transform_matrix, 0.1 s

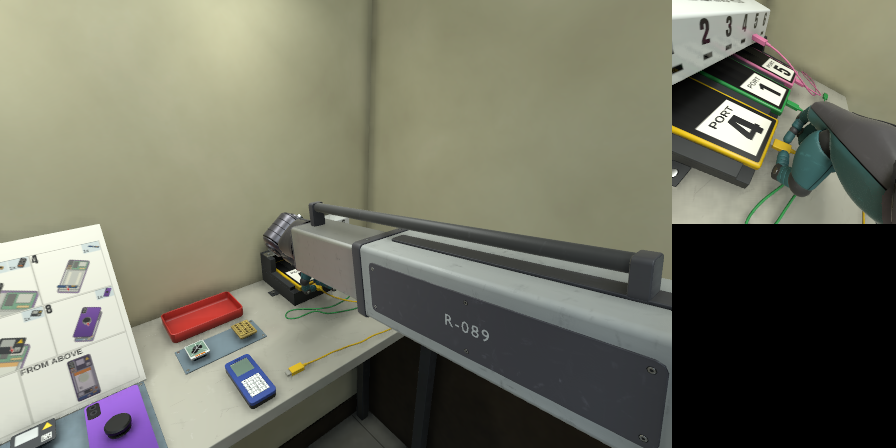R 747 38 796, 22 7 -97, 19 -98 -3, 0, tips 16 34 104, 19 62 104, 7 33 70, -8 29 64, -18 31 57. Base. Camera 54 288 1253, 86 -37 -36, -40 -92 -1
matrix: 0.958 0.187 0.217 0.747 0.175 -0.982 0.074 0.038 0.227 -0.033 -0.973 0.796; gripper: 0.000; thumb: 0.016 0.034 0.104; index: 0.019 0.062 0.104; middle: 0.007 0.033 0.070; ring: -0.008 0.029 0.064; little: -0.018 0.031 0.057
base: 0.000 0.000 0.000

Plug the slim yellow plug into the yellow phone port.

matrix: 0.958 0.199 0.205 0.747 0.186 -0.979 0.080 0.039 0.217 -0.039 -0.975 0.794; gripper: 0.004; thumb: 0.016 0.030 0.105; index: 0.018 0.065 0.105; little: -0.017 0.031 0.057
